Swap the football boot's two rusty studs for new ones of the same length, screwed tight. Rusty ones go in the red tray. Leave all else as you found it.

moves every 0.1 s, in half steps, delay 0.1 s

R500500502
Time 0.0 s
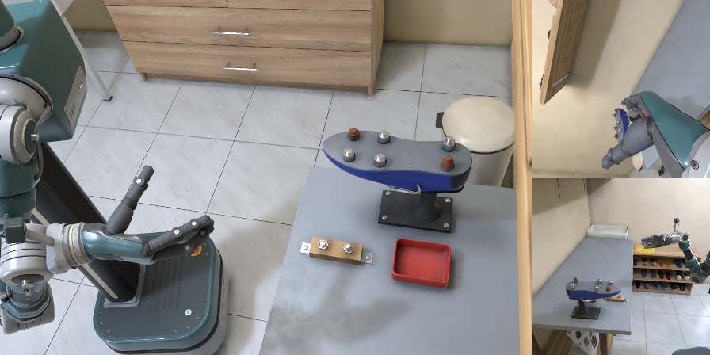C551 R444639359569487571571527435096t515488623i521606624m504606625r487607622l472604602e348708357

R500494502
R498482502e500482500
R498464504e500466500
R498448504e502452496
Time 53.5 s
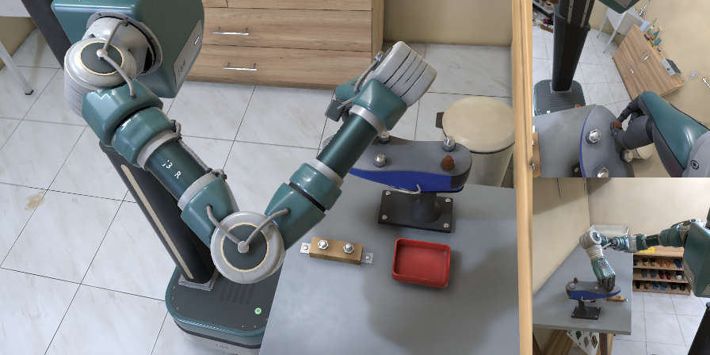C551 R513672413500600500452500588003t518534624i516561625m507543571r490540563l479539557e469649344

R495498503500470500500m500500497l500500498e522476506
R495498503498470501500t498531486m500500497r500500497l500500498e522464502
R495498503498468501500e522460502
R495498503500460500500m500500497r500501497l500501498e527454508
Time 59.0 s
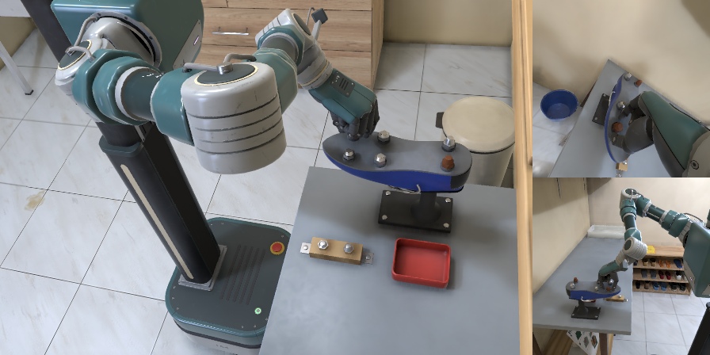C551 R513671413500600501586500449016t515525624i515568625m507544569r490541563l478540556e476589348

R496500502498620501500r500500502l501499503e555502584
R496500502498620501500m500500502l500500501e541496576
R497498504498620501500m500500502r500500502l500500501
R497498504498618501500m500500502
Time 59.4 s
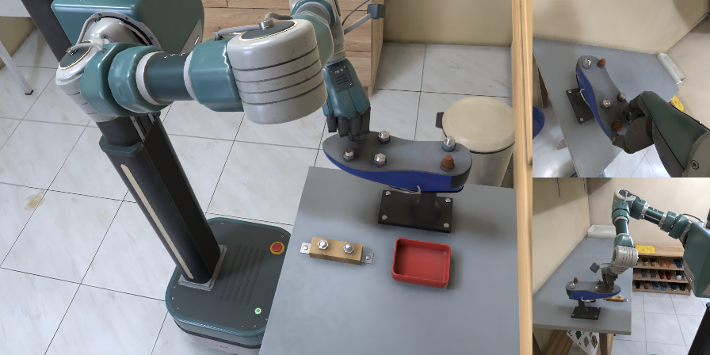C551 R512671413500600500522500402015t515526624i515568625m506544571r490541565l478539559e488590364

R497500504498618501500m500500502
R498500501500618500500m500500502e511524508
R499500503500618500500m500500502
R499500503500618500500
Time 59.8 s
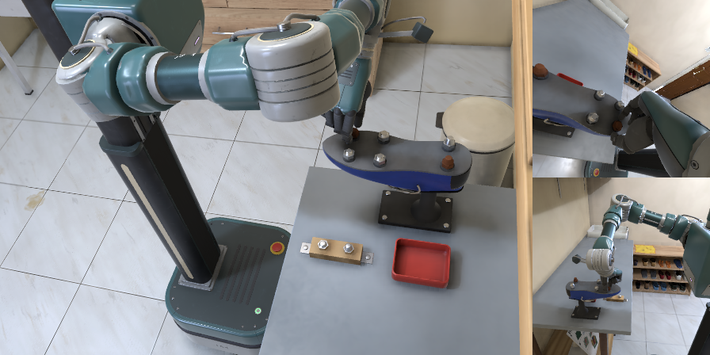C551 R512671413500600500444500417015t515526624i515568625m506543573r490541566l478539559e491594369

R497500504500618500500
R499500503500618500500
R498500501502618499500e473508446
R498500501502616499500e464512433
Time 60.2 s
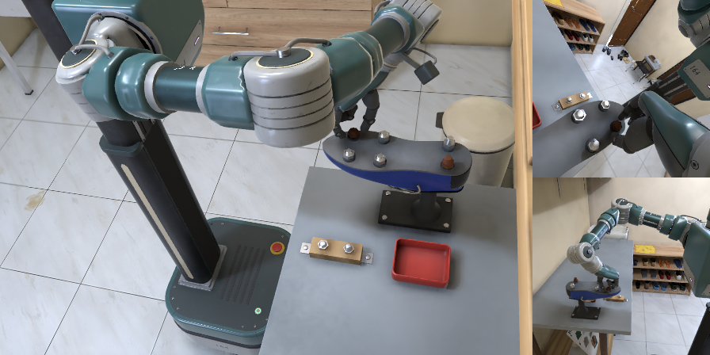C551 R512671413500600499401499485015t515526624i515568625m506543574r490541566l478539559e490599363

R498498501501616497500
R499500503499618498500
R499500503500618500500
R499500503502618499500
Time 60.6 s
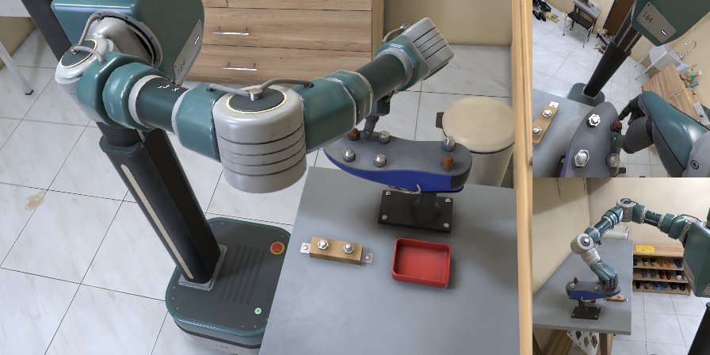C551 R513671413500600499421500561015t515526624i515568625m506543574r490541566l478539559e481600349

R498498501501618497500
R496498502501614497500
R497498504501596497500
R498498505501572497500
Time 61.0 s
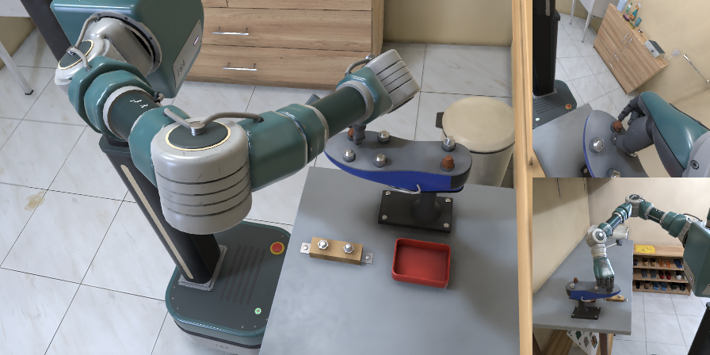C551 R513671413499600500488500599015t515526624i515568625m506543574r490541566l478539559e467597336

R498498505501540497500
hold
R498500501
hold
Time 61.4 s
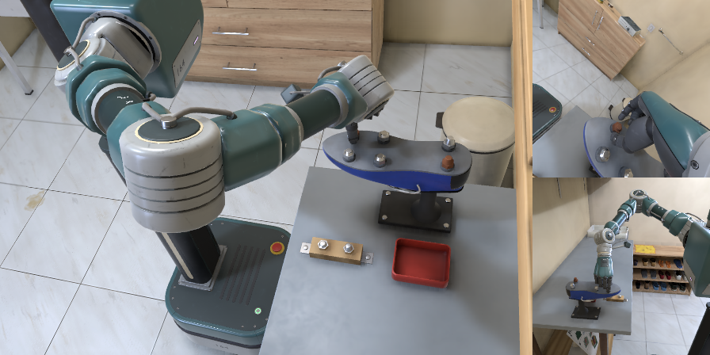C551 R513671413500600500513500599015t515526624i515568625m506543574r490541566l478539559e461592334

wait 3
R497500504
hold
hold
R498500501500502500500t500505500i500495500
R497502499500504500500
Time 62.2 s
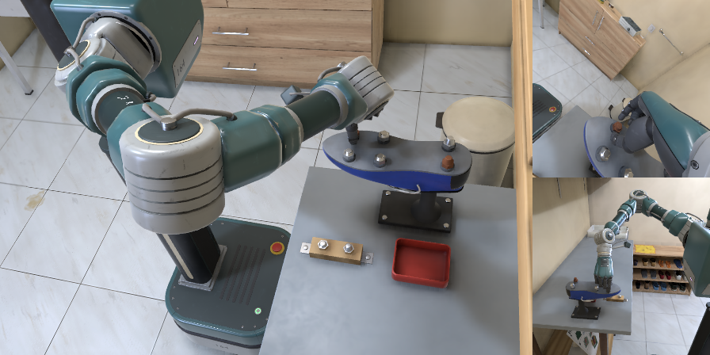C551 R513671413500600500513500599014t515526624i515568625m506543574r490541566l478539559e461592334

Ri500495500
Rt500504500i501495500
Rt500504500i501495500
R499500503498496501500i500499500
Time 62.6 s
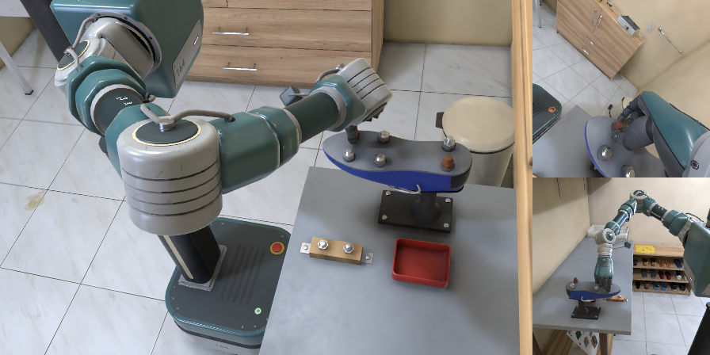C551 R513672412500600500514500599007t515531625i516563626m506543574r490541566l478539559e460592333

R499500503498476501500t500504498i500495498r500500499
R499500503500450500500t500509497i501490497m500500497r500500497l501500498
R499500503500420500500t501513496i503485495
R499500503500396500500t500513496i502486495m500500497r500500497l501501497e563534541
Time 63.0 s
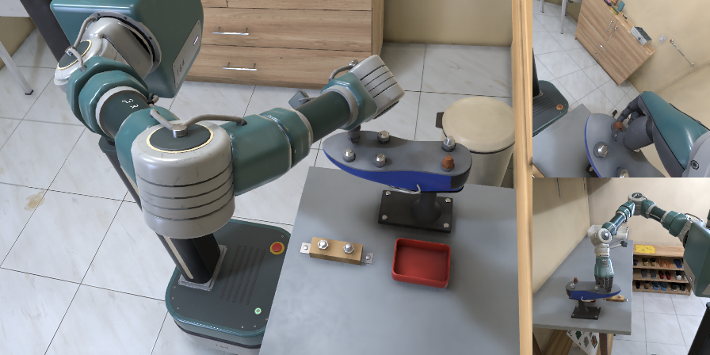C551 R513672412500600500492500600005t516532624i515561625m506544573r490541564l479539558e463595334

R497500504500384500500i502485495m500500497r500500497
R497498504500380500500m500500497l501500498
R496498502498380501500t500513496m500500497r500500497l500500498
R498498501498380501500
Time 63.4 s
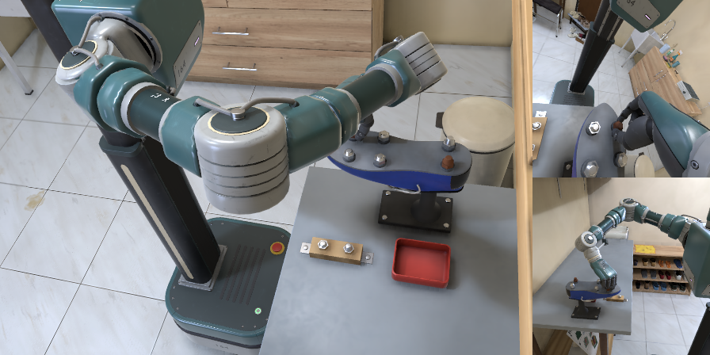C551 R513672413500600501424500564004t516533624i515561625m506544569r490541561l479540555e476601344

R496500502498382501500m500500497r500501497l500500498e555496577
R496500502497382499500
R496498502497380499500m500500497r500501497l500501498e536482567
R498498501497380499500e525464564
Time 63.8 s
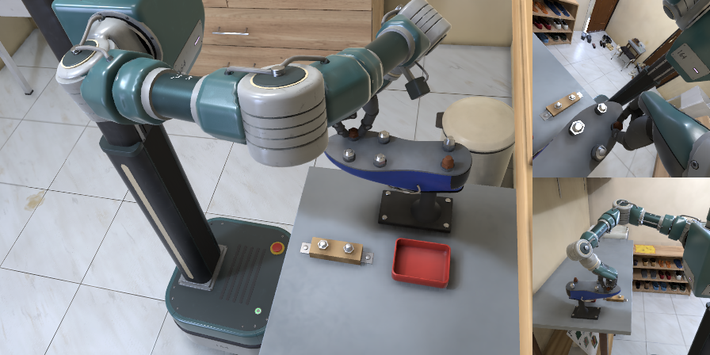C551 R512672413500600500401500489005t516532624i516560625m506544566r490541559l479540553e487601358

R498500501497380499500i502487496m500500497r500501498l500501498
R498498501497380499500e508468536
R498500501498382501500
R498500501500382500500e495472507
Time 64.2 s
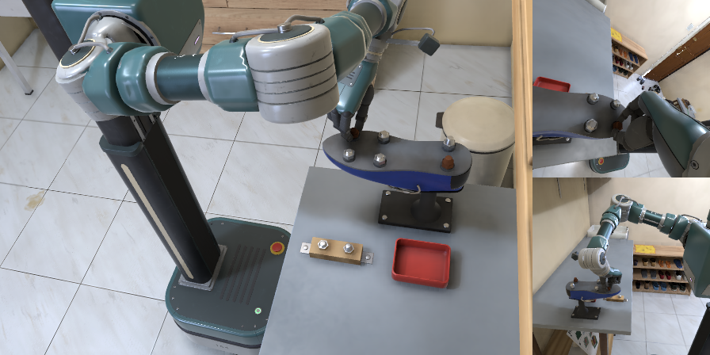C551 R512672413500600500441500419005t516532624i515560625m507544563r490542556l478541551e491595368

R498498501500382500500
R498498501500382500500
R498500501499382498500
R500500500500380500500
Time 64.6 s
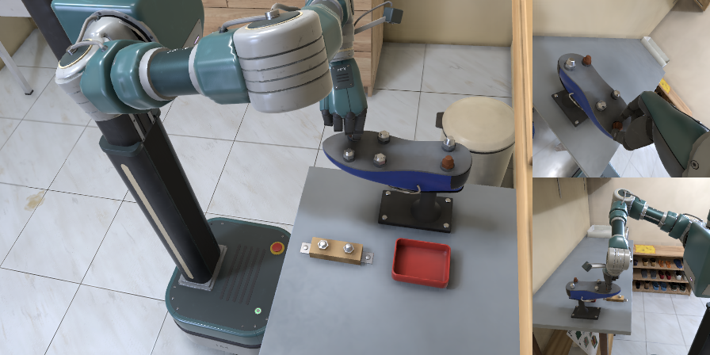C551 R512672412499600500518500402005t516532624i515560625m507544563r490542556l478541551e489589367

R498500501500380500500
R500500500500382500500
R500500500500382500500
R498500501500382500500
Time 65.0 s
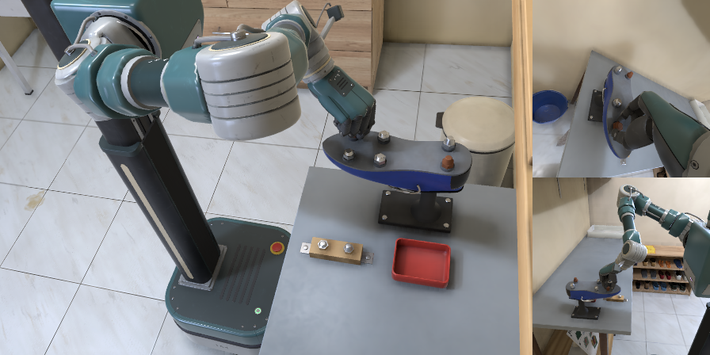C551 R512672412499600500585500447005t517532624i516560625m507544563r490542556l478541551e481586355

R498500501500382500500t498514495m500501500r500501499
R498500501502384499500
R498500501502402499500
R500500500503428501500e450512461
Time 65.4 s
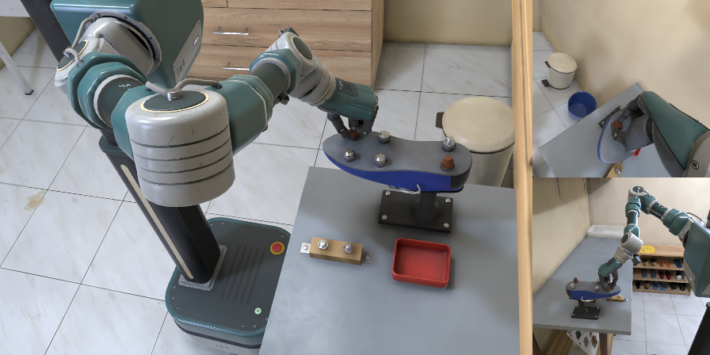C551 R512672412500600499597500524005t516533624i515561626m507545563r490543556l478541551e464587338

R501500502503460501500
hold
hold
hold
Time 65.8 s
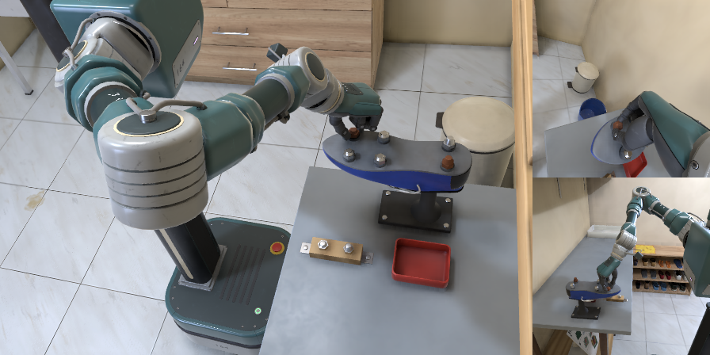C551 R513672412500600500588500547005t516533624i515561626m507545563r490543556l478541551e458588333

Rt499507498i501493498
R500500500500502500500t500501500i500501500
Rt500499500
R499500503498506501500t500499500i500502500
R499500503501526502500t499498500i499502500
R497500504500550500500t499497500i499503500
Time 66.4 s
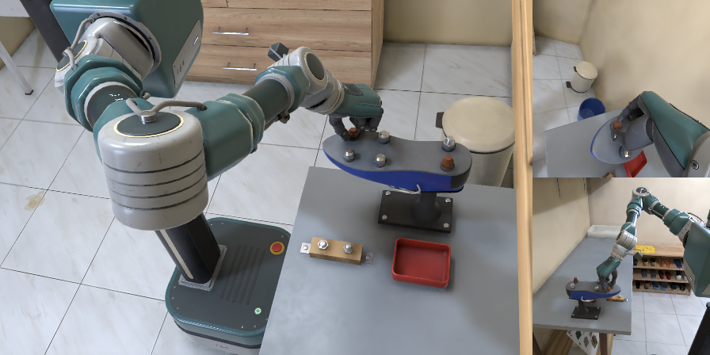C551 R513672412500600499590500544008t517531624i515563626m507545563r490543556l478541551e458588333

R497498504500580500500t499494500i500505500m500498503r500498504l500500502e547510529
R497498504500602500500t499496500m500497505l500499503
R500498504499616498500m500499507r500498507l501498506
R499500503499620498500r500499505e592498591
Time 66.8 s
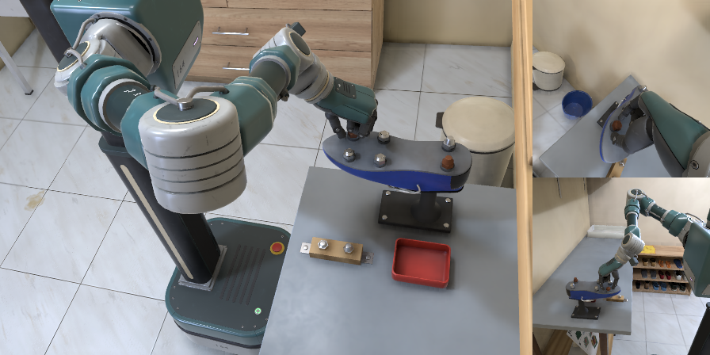C551 R512672412499600501599501489014t515526624i515567626m507542567r490541559l478541553e466590338

R499498503497620499500m500500504r500499504l500500503
R496498502498618501500m500500502r500500502l500500502
R496500505498618501500m500500502r500500502l500500502e556498586
R496500502498620501500m500500502r500500502l501499502
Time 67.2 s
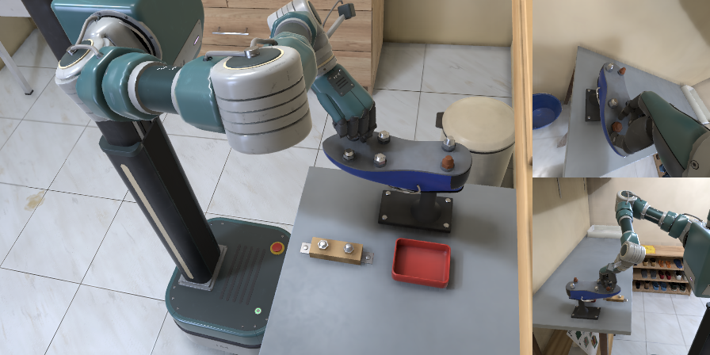C551 R512671412500600501560501420015t515526624i515568626m507542571r490540564l478540558e483591355

R497498504498620501500
R497500504500620500500m500501502
R497500504500618500500
R497500504500618500500
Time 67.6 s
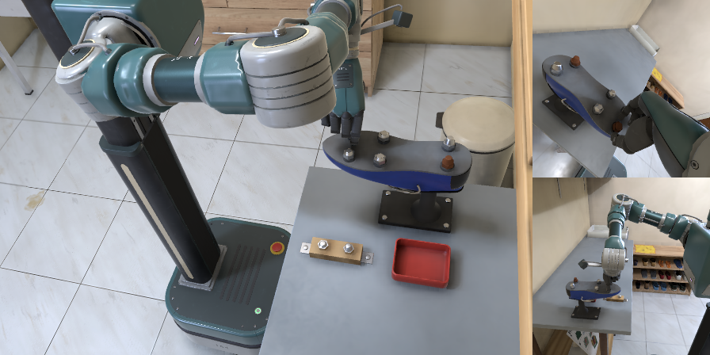C551 R512672412501600500482500402015t515526624i515568626m507543573r490540566l479539559e490594366

R497500504500618500500
R499500503500618500500
R499500503500618500500
R499500503500616500500e484516461
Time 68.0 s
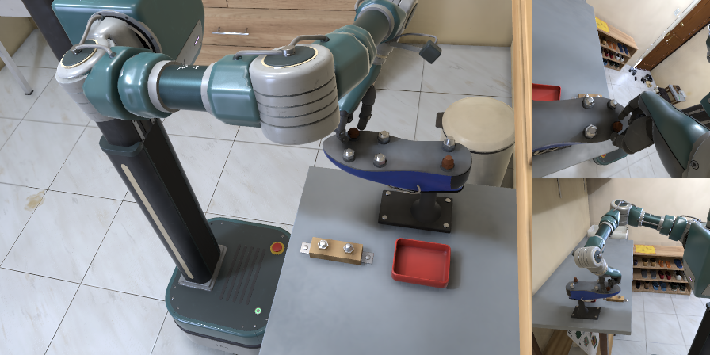C551 R512671413500600500416500446015t515526624i515568626m507543574r490540566l479539559e491600365

R498500501500616500500
R498500501502618499500
R498500501502618499500e452502428
R499500503501618497500
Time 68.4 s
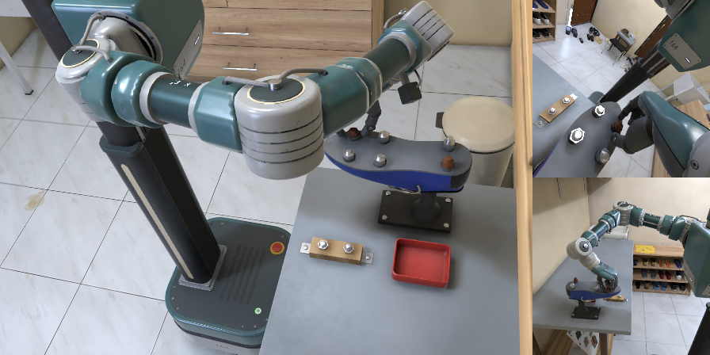C551 R512672413500600500403500524015t515526624i515568626m507543574r490540566l479539559e486603355

R499498503499618498500
R497500504501618497500
R499500503501618497500
R497500504501614497500
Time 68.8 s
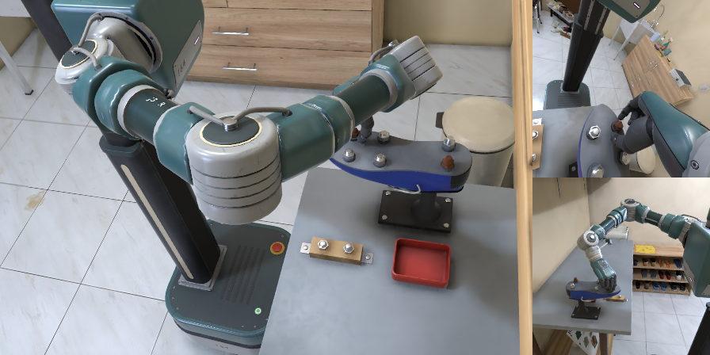C551 R513672413500600499451501587015t515526624i515568626m507543574r490540566l479539559e474601341

R499498503501596497500e439466463
R497498504501570497500
R497498504501538497500
R497500504502514499500
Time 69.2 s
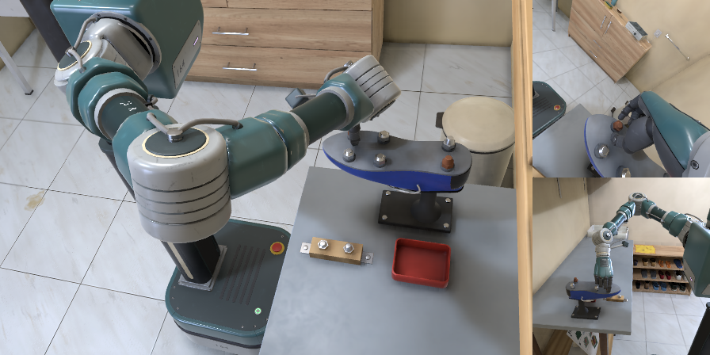C551 R513672412499600499509501600015t515526624i515568626m507543574r490540566l479539559e462595334

hold
hold
hold
R496498502499502498500t500504500i500494500
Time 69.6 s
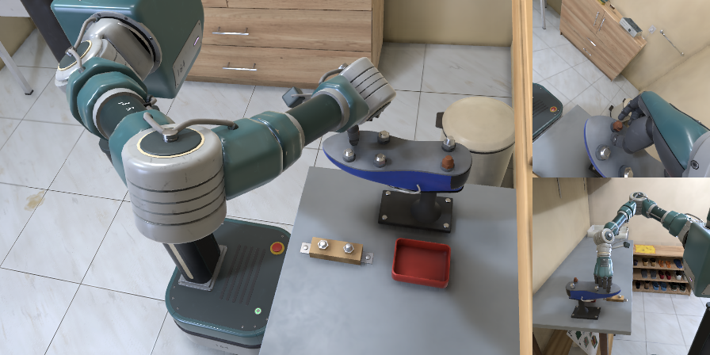C551 R513672412500600500511500599015t515526624i515568626m507543574r490540566l479539559e461594333

R498498501499504498500
Rt500504500i500494499
Rt500504500i501493499
Ri500498499
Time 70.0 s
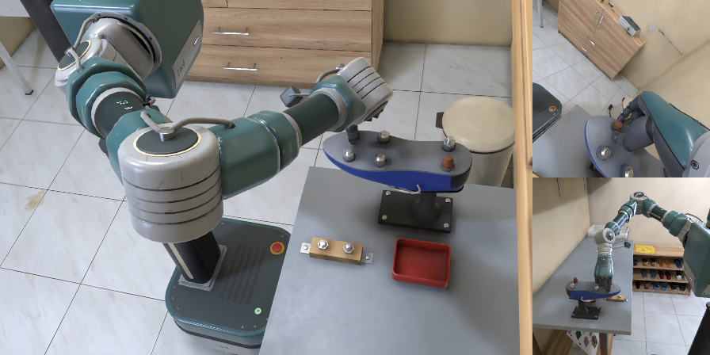C551 R513671412500600500513500599008t515530624i515563626m507544574r490540566l479539559e460594333

R499498503498496501500t500503500i500499500
R499498503498476501500t499500500i500498500
R499500503500450500500t500505498i501492498m500500499
R499500503500420500500t500510497i502486496m500500497r500500497l500500498
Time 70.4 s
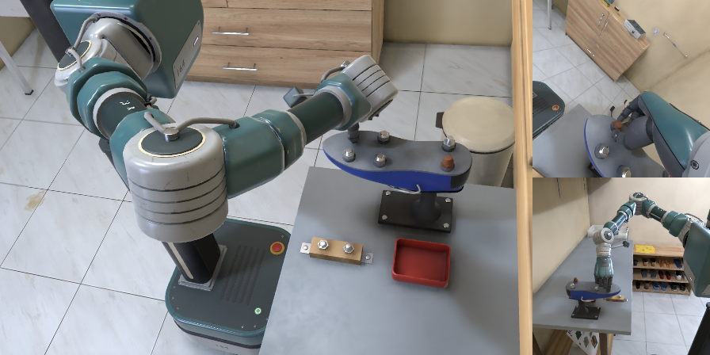C551 R513671412500600499503501600007t515531624i515563626m507544574r490540566l479539559e461595333

R496500502500396500500t501513496i503484494
R496500502498384501500m500500497l501500497
R496500502499382503500i503484495m500500497r500500497l501501497e577514572
R496498502498380501500i502485495m500500497
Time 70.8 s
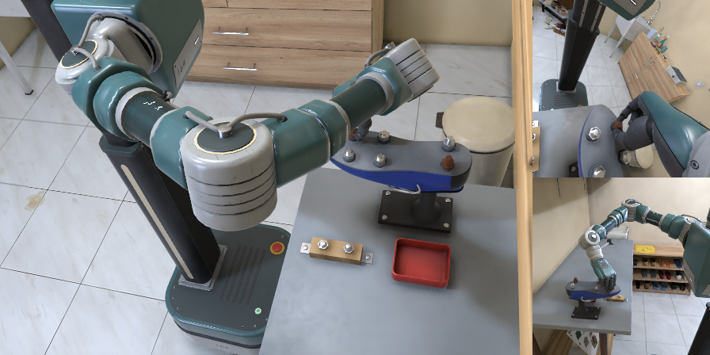C551 R513671413501600500438500578004t515533624i516561625m507544571r490540563l479539557e473602340

R498498501498380501500m500500497r500500497l500500498
R498500501498382501500m500500497r500500497l500500498
R498500501498382501500
R498498501498382501500m500500497r500501497l500501498e534474568
